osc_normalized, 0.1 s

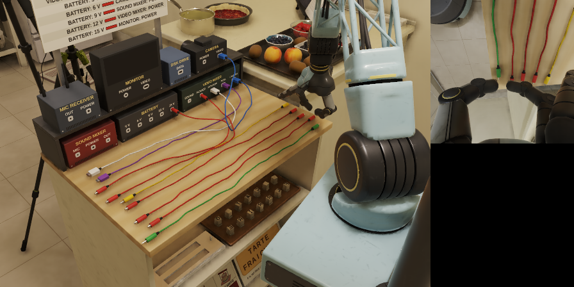R 397 -501 77, 5 -17 -98, 97 -24 9, 14, tips 0 -20 158, 30 124 157, 0 18 160, -30 123 159. Camera -56 687 832, 48 -65 -59, -81 -59 0

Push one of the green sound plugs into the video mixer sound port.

[-0.003, 0.004, -0.089, 0.003, -0.001, 0.023, 0.81, 0.000, 0.000, 0.000, 0.000, 0.000, 0.000, 0.000, 0.000, 0.000, 0.000, 0.000, 0.000]
